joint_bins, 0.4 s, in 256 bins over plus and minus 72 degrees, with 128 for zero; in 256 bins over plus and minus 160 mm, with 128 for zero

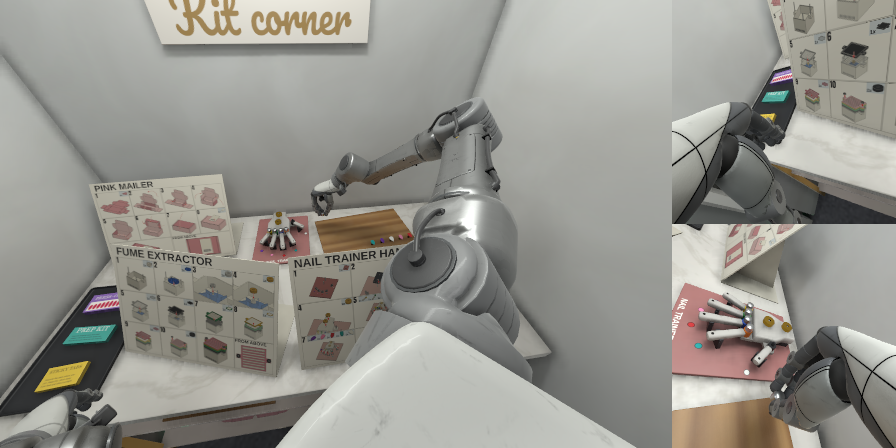R joints 53 95 -94 84 -29 20 121, 563 -587 114, 0 0 -100, 97 26 0, 5, tips 17 38 134, 26 61 136, 6 58 135, -11 47 60. L joints 13 9 -33 138 -9 -114 34, 469 134 133, 0 0 -100, -100 0 0, 104, tips 9 10 133, 25 -112 135, 6 -113 135, -11 -113 131. Torso joints 793. Base. Head -53 41. Camera 105 -70 659, 45 -60 -66, -79 -61 0

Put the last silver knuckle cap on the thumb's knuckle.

153 108 107 111 110 126 166 0 128 128 128 128 128 128 128 128 128 128 128 128 128 128 128 128 128 128 128 255 128 128 128 128 128 128 128 128 128 128 128 128 128 128 128 128 128 128
